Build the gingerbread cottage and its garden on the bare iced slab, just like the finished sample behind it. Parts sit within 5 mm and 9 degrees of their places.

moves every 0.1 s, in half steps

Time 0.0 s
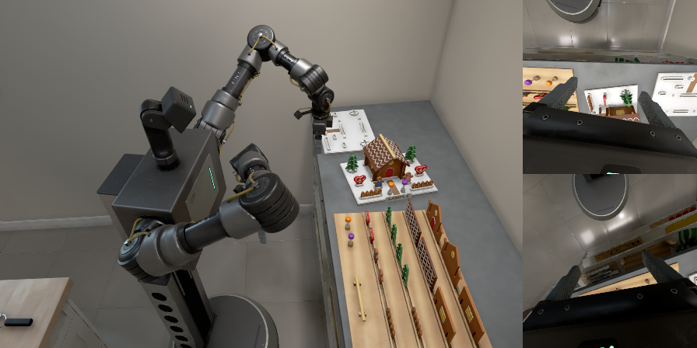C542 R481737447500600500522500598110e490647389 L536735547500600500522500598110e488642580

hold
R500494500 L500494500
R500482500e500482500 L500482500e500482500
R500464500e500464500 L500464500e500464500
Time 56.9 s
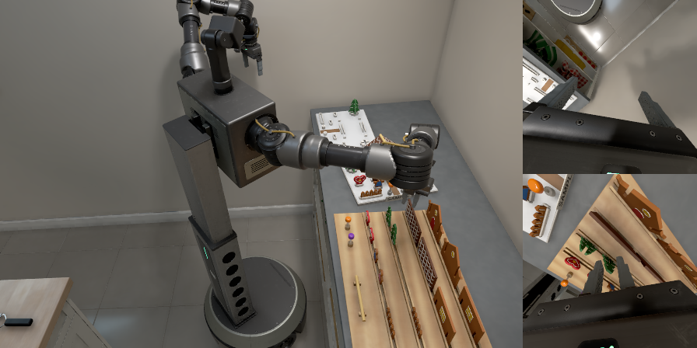C542 R604757479500600499584500446025e578666431 L470716675500600500443500582110e413625662

R461520539502432499500
R460522541502436499500
R463526536501448502500
R471532528501462502500
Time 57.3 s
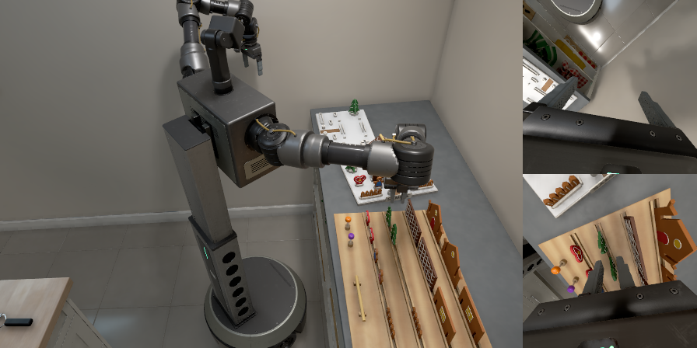C542 R597761487500600500599500487025e580667435 L470716676500600500443500582110e413625662

R480538518501478502500
R489538509
R498524504
R500510500
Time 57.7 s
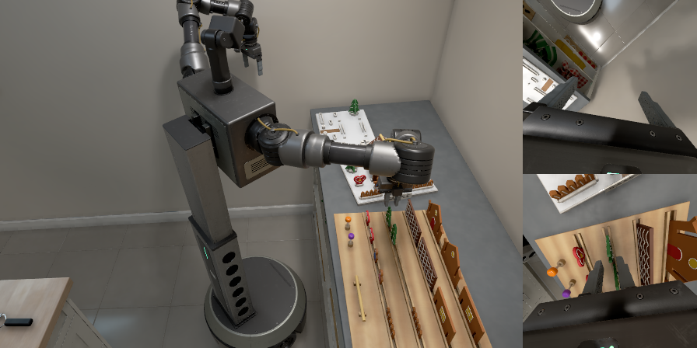C542 R594768490500600500600500497025e582670438 L470716676500600500443500582110e413625662

hold
hold
hold
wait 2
R499500498
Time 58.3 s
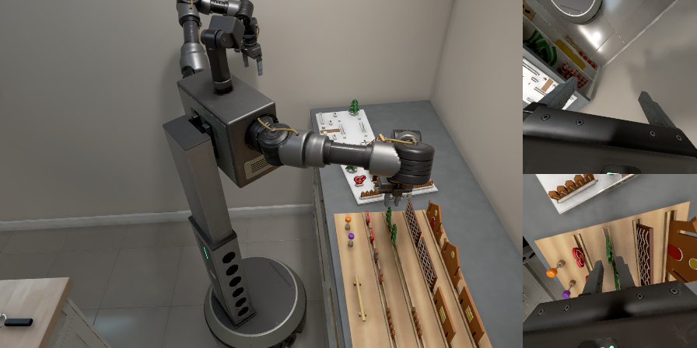C542 R594769490500600500600500496025e582670438 L470716676500600500443500582110e413625662

hold
hold
hold
R499518498e504500507 Le503492505
R499536498
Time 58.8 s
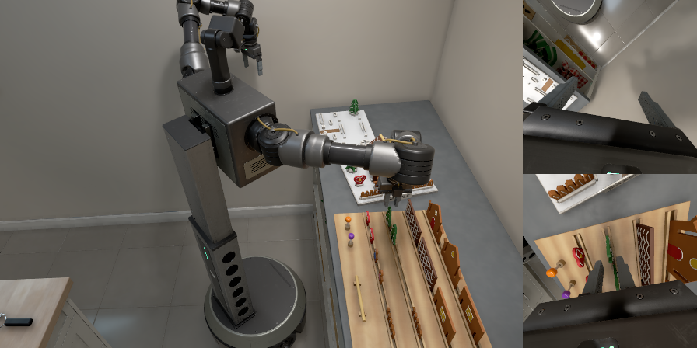C542 R594769490500600500600500496025e582671438 L470716676500600500443500582110e413624662

R499558498
R500568500e505548511 Le498502501
R500560500e502548506
R500544500e500534504
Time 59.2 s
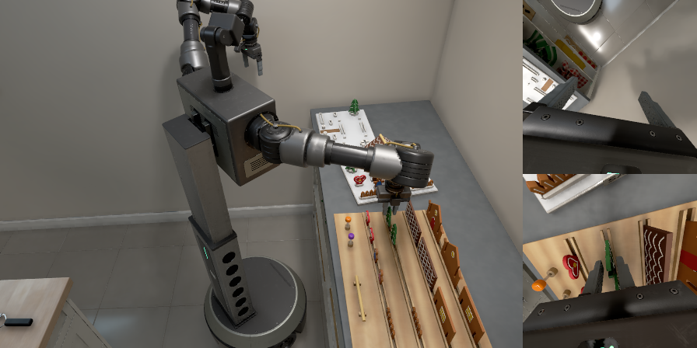C542 R594781490499600500600501496025e583678441 L470716676500600500443500582110e413624663

R499522498e502514506
hold
hold
R500498500499500498493
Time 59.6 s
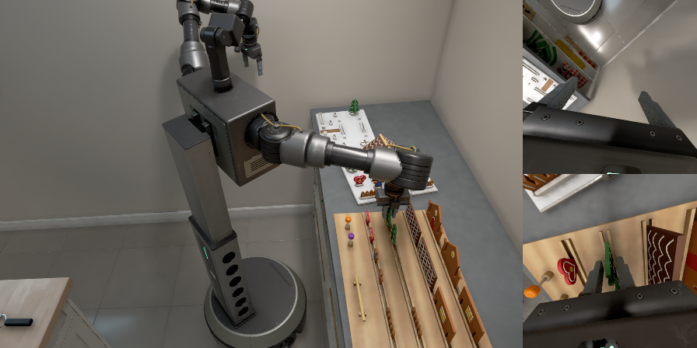C542 R594784489500600500600500496025e583679441 L470716676500600500443500582110e413624663

hold
hold
R500500500500500500493
hold
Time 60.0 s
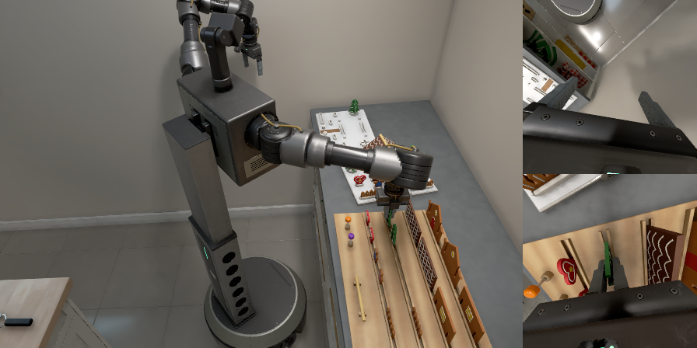C542 R594784489500600499600500496012e583679441 L470716676500600500443500582110e413624663

R500500500500500500496
hold
R500500500500500500497
hold
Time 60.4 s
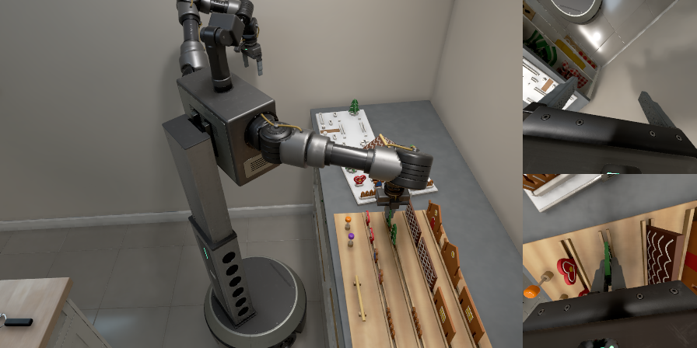C542 R594784489500600499600500496007e583679441 L470716676500600500443500582110e413624663

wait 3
R500486500
R500466500
R500440500
R497422499
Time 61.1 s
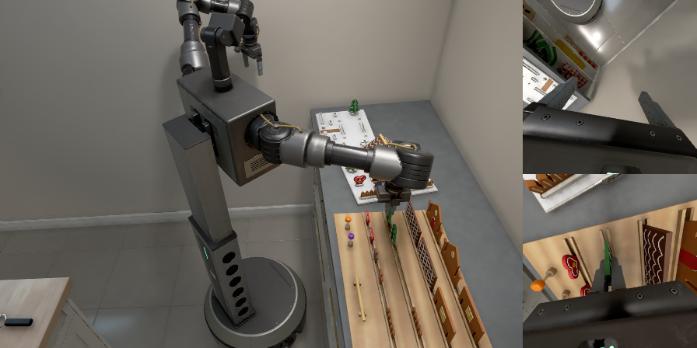C542 R594778489500600499600500496007e583676440 L470716676500600500443500582110e413624663

R498402501
R500394500
R500396500
R500406500e491446489
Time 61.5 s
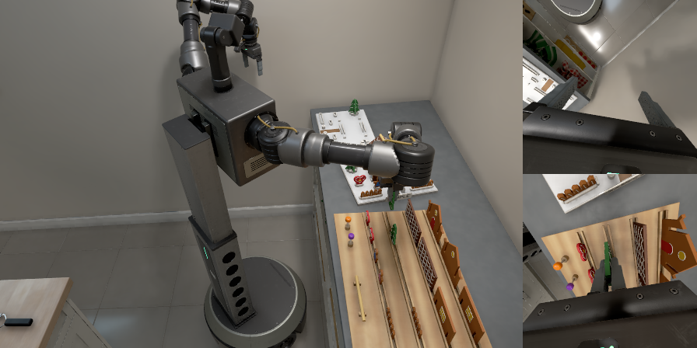C542 R594758489501600500600499496007e581668435 L470716676500600500443500582110e413624663

R500428500e492446495
R500450500e494460499
R500474500
R500490500
